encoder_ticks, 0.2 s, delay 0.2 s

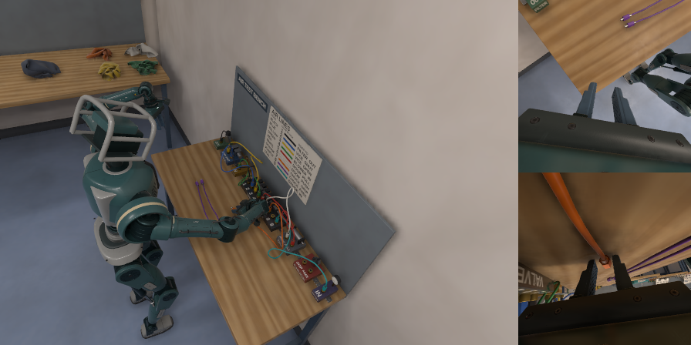R joints 72 20 -100 46 137 -70 77, 528 -67 16, -27 66 -71, -93 -37 1, 26. L joints 107 102 -84 121 -73 97 155, 311 415 283, 19 -22 -96, -73 -68 1, 27. Torso joints 466. Base. Camera -44 -936 1344, 44 56 -70, 85 -51 13
2863,2270,909,2567,3611,1256,2925,26,3271,3213,1093,3421,1218,3150,3807,27,466,0,0,2048

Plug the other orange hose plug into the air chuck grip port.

2862,2268,905,2566,3606,1258,2929,0,3271,3212,1093,3420,1218,3151,3808,27,465,0,0,2048
